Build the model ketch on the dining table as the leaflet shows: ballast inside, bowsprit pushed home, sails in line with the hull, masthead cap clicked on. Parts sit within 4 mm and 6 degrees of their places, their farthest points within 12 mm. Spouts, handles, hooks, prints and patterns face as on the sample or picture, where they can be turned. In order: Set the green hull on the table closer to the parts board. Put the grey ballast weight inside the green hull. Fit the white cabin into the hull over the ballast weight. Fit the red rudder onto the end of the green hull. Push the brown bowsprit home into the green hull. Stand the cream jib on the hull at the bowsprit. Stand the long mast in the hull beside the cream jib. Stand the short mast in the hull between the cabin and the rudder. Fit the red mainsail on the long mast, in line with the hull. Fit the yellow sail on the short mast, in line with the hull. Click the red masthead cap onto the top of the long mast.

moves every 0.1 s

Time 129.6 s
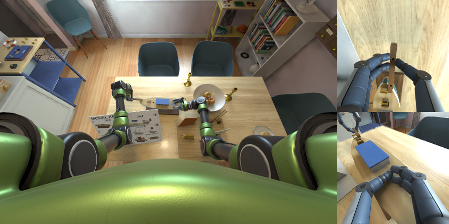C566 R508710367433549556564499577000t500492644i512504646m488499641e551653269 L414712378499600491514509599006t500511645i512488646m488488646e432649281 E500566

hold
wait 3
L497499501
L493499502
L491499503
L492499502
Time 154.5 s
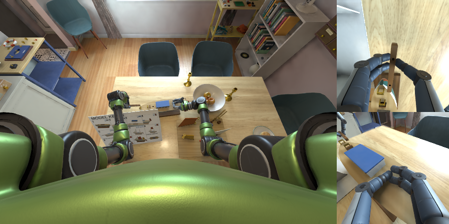C566 R515709367433549556564500577000t500491645i512504646m488497640e559651269 L417710360501600495494505600006t500511645i512488646m488488646e443652263 E500566

Rm500512506 L502500494499498501500
Rt500501499 L502500494499498501500
L502499494499498501500
L502499494499498500500
L502499494499498500500
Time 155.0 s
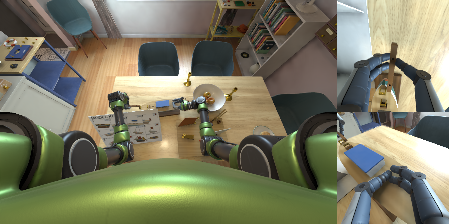C566 R515709367433549556564500577000t500490644i512504646m488497640e559651269 L418710357501600494491506599006t500511645i512488646m488488646e443652261 E500566

L501499494499497500500
L501500494
L502500494500498501500
L502500494500498501500
L502499494500498501500
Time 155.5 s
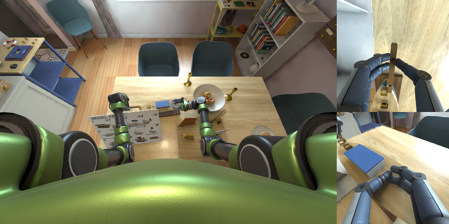C566 R515709367433549556564500577000t500490644i512504646m488497640e559651269 L418710355500600493488507599006t500511645i512488646m488488646e444653259 E500566

L503499495499498501500
L504499496
L506500498
L507500499
L508499499500500499500
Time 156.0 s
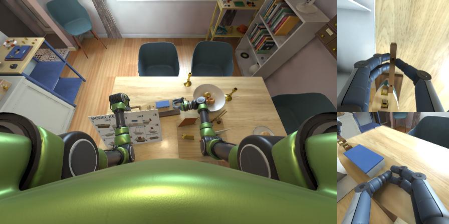C566 R515709367433549556564500577000t500490644i512504646m488497640e559651269 L419710354500600493486507599006t500511645i512488646m488489646e445653258 E500566

L508499499
L508499499
hold
hold
hold
hold
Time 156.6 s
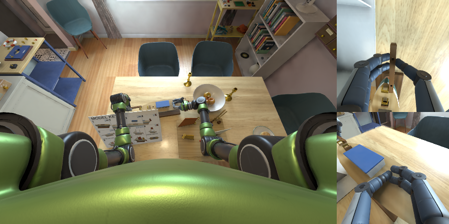C566 R515709367433549556564500577000t500490644i512504646m488498641e559651269 L421710354501600493486507599006t500511645i512488646m488489646e445653257 E500566

hold
hold
L502499499
hold
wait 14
L497499501
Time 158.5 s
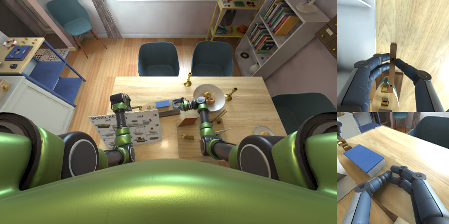C566 R515709367433549556564500577000t500490644i512504646m488498641e559651269 L421710354501600493486507599006t500511645i512488646m488489646e445653257 E500566

L493499502
L490499502
L491499502
hold
L498499501
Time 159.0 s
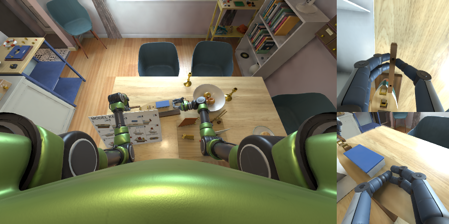C566 R515709367433549556564500577000t500490644i512504646m488498641e559651269 L418710354501600493486507599006t500511645i512488646m488488646e444653259 E500566

hold
hold
hold
hold
hold
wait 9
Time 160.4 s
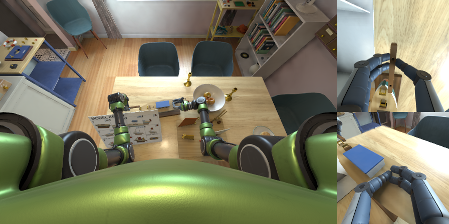C566 R515709367433549556564500577000t500490644i512504646m488497640e559651269 L418710355501600493486507599006t500511645i512488646m488488646e444653259 E500566

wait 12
L501500498
L502500496
L502500494501499500500
Rm500513506 L503500493
L502500493501499501500
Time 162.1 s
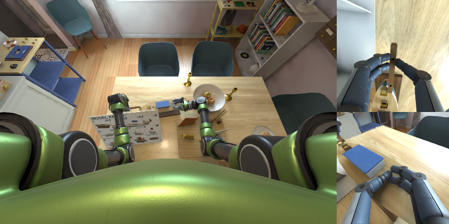C566 R515709367433549556564500577000t500490644i512504646m488497640e559651269 L418710353501600493486507599006t500511645i512488646m488488646e445653257 E500566

L503500493
L503500493
L503500493500499501500
L502500493
L502500493
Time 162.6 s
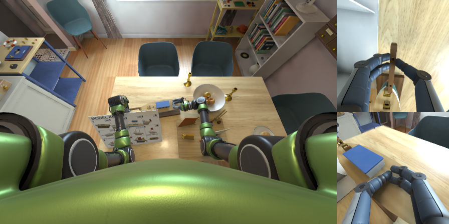C566 R515709367433549556564500577000t500490644i512504646m488497640e559651269 L418710350500600494485506599006t500511645i512488646m488488646e446653254 E500566

L504500495500500501500
L505499497
L507499499
L507499500500500500500
L507500501500500499500
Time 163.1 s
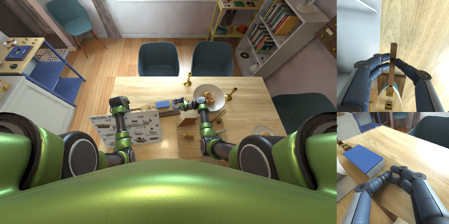C566 R515709367433549556564500577000t500490644i512504646m488497640e559651269 L420710349499600494485506599006t500511645i512488646m488488646e446653252 E500566

L507499502
hold
L505499502500500499500
hold
hold
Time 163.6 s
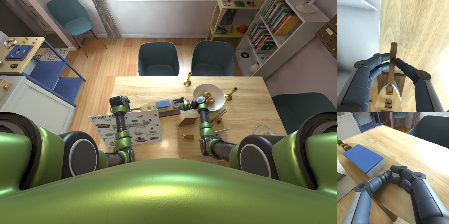C566 R515709367433549556564500577000t500490644i512504646m488498640e559651269 L421710350500600494485506599006t500511645i512488646m488488646e446653253 E500566

hold
hold
hold
hold
hold
hold
Rm500512506
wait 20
Rm500512506
hold
hold
hold
hold
hold
hold
hold
hold
hold
hold
hold
hold
hold
hold
hold
hold
hold
Lt500471482i500526486m500526486
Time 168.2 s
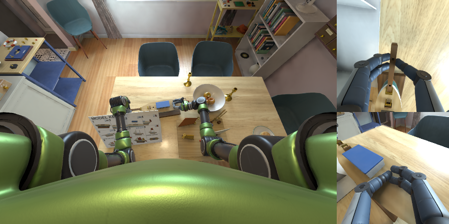C566 R515709367433549556564500577000t500490644i512504646m488497640e559651269 L421710350501600494485506599006t500511645i512488646m488488646e446653253 E500566

hold
hold
hold
hold
hold
hold
hold
hold
hold
hold
hold
hold
hold
hold
hold
hold
hold
Rt500502500
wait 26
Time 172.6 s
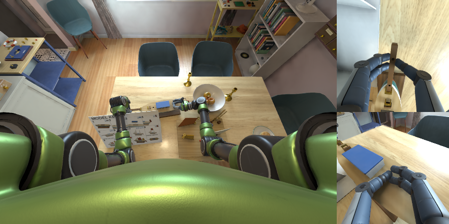C566 R515709367433549556564500577000t500491645i512504646m488497640e559651269 L421710350501600494485506599006t500511645i512488646m488488646e446653253 E500566

hold
R503505499
R503501499
R503497499m500512506
R503493500
R502492500
R500491499t500504498i500498499m500503502
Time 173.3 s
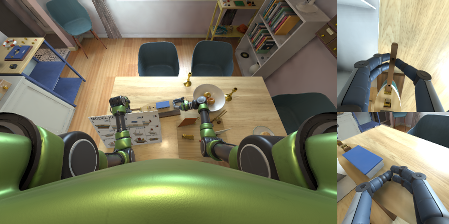C566 R516709364434550555564500577000t500492644i512504646m488507645e559653265 L421712347501600494485506599006t500511645i512488646m488487646e446655250 E500566

Rt500509496i500495497m500495498
Rt500512495i500492496m500491497
Rm500491497 Lt500472483i500527485m500528485
Rt500503499i500498499m500498500
R501500500t500498501i500501500m500501501
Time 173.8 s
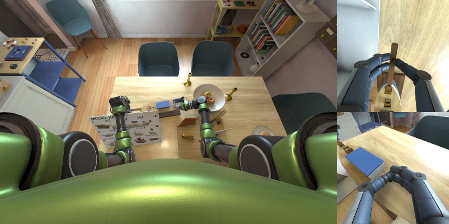C566 R515708364434550555564500577000t500496643i512503645m488504645e559653264 L421712347501600494485506599006t500511645i512488646m488488646e446655249 E500566

hold
Rt500499501
R499499499i500499500 L500500499 B500499500
R498499499 L498500499 B500498500
R496499499t500501500 L497500499 B500496500
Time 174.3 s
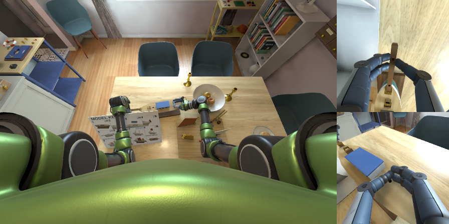C566 R515708364434550555564500577000t500495644i512504646m488505645e559653264 L421712347501600494485506599006t500511645i512488646m488488646e446655249 E500566

R495500499m500499500 L495499499 B500495500
R494500499 L494499499 B500494500
R493500499t500501500 L493499499 B500493500
R491500499 L492500500 B500491500
R489499499 L491500500 B500490500
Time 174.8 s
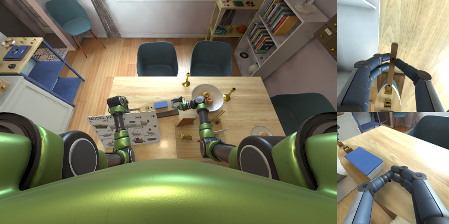C566 R511706367434550556565500576000t500495644i512504646m488505646e556651267 L416710351501600494486506599006t500511645i512488646m488488646e444653254 E500566

R488499499t500501500 L489499499 B500490500
R487499499m500498500 L488499499 B500489500
R486500499 L486499499 B500488499
R484500499t500502500 L485500499 B500487500
R484500499 L485499499 B500486500
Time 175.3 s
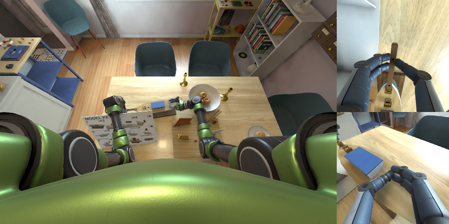C567 R503710361434550556565500576000t500495645i512504646m488505646e553656261 L408715345501600494486506599006t500511645i512488646m488488646e440657250 E500566

R483499499m500498499 L484499499 B500486500
R482499499 L483499499 B500485500
R481499499 L482499499 B500485500
R480500499 L481500499 B500484500
R480500499 L481500499 B500484500
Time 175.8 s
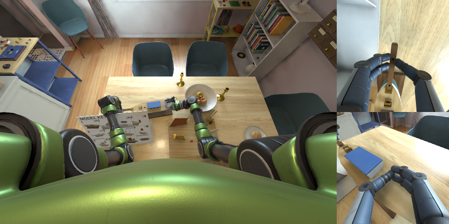C566 R498706367434550555564500577000t500496645i512505646m488505646e556651268 L404710350501600494485506599006t500511645i512488646m488488646e443653258 E500566

R480499499 L480500499 B500483500
R479499499 L480499500 B500483499
R479499499 L480499500 B500483499
R479500499 L480499499 B500483500
R479500499 L480499499 B500483500
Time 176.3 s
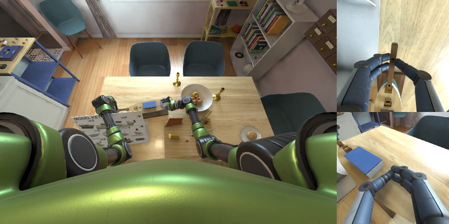C566 R486707364434550555564500577000t500496645i512505646m488505646e551652266 L392711347501600494485506599006t500511645i512488646m488488646e437653258 E500566

R479500499 L480499499 B500484500
R480499499 L480499499 B500484500
R480499499 L480499499 B500484500
R481499499 L481499499 B500484500
R482499499 L482499499 B500485500
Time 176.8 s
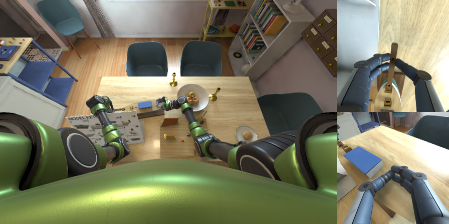C566 R478708366434550556565500576000t500496645i512505646m488505646e548652269 L383712349501600494486506599006t500511645i512488646m488488646e433653263 E500566

R482499499 L482499499 B500486500
R482499499 L483499499 B500486500
R483499499 L484499499 B500487500
R485499499 L485499499 B500488500
R486499499 L486499499 B500489500
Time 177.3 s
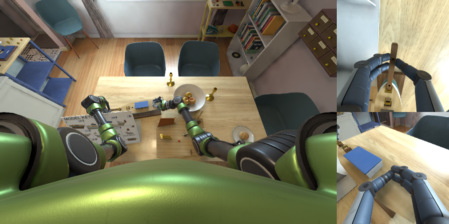C566 R471706367434550555564500577000t500496645i512505646m488505646e547650272 L377710350501600494485506599006t500511645i512488646m488488646e431650267 E500566

R487499498 L487499499 B500490500
R488499499 L488499499 B500491500
R490499499 L489499499 B500492500
R490499499 L491499499 B500493500
R492500499 L492499499 B500494500
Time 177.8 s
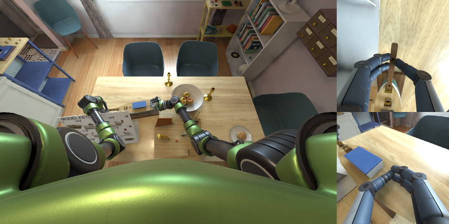C566 R463709364434550555564500577000t500496645i512505646m488505646e542652271 L368713347501600494485506599006t500511645i512488646m488488646e425652266 E500566

R494499499 L493499499 B500495500
R495499499 L495499499 B500496500
L496499499
R498499499 B500499500
hold
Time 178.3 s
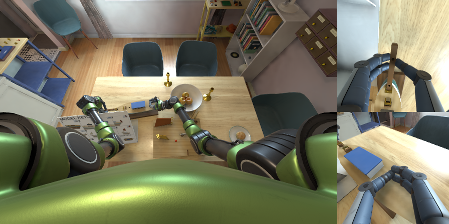C567 R464708361433550555563500577000t500496645i512505646m488505646e545651269 L370712343501600494484506599006t500511645i512488646m488488646e428651263 E500566

hold
hold
hold
L504498499500499501500
L508498498500497501500
L512498497500496501500
